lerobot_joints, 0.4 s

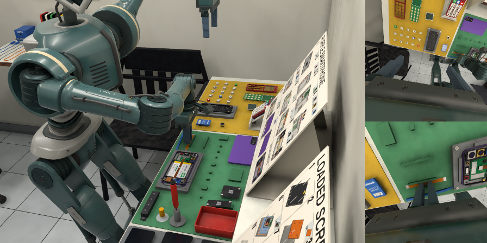R joints 80 1 -101 96 -101 80 -83, 339 79 17, 0 0 -100, 0 -100 0, 10. L joints -12 122 30 110 125 -92 33, 365 337 320, 0 0 -100, 0 -100 0, 110. Torso joints 367. Base. Camera 698 -992 759, -28 81 -51, 95 29 -7
{"right_j1.pos": 79.6, "right_j2.pos": 1.1, "right_j3.pos": -101.1, "right_j4.pos": 95.7, "right_j5.pos": -101.3, "right_j6.pos": 80.2, "right_j7.pos": -83.2, "right_grip.pos": 9, "left_j1.pos": -12.4, "left_j2.pos": 122.2, "left_j3.pos": 30.1, "left_j4.pos": 110.1, "left_j5.pos": 124.6, "left_j6.pos": -92.0, "left_j7.pos": 32.9, "left_grip.pos": 100, "t1.pos": 367.2, "forward.pos": 0.0, "left.pos": 0.0, "turn_left.pos": 0.0}

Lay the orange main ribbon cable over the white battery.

{"right_j1.pos": 79.2, "right_j2.pos": 1.0, "right_j3.pos": -101.5, "right_j4.pos": 95.5, "right_j5.pos": -101.8, "right_j6.pos": 79.8, "right_j7.pos": -82.8, "right_grip.pos": 0, "left_j1.pos": -12.4, "left_j2.pos": 122.3, "left_j3.pos": 30.1, "left_j4.pos": 110.0, "left_j5.pos": 124.6, "left_j6.pos": -92.0, "left_j7.pos": 32.9, "left_grip.pos": 100, "t1.pos": 367.1, "forward.pos": -0.1, "left.pos": 0.0, "turn_left.pos": 0.0}
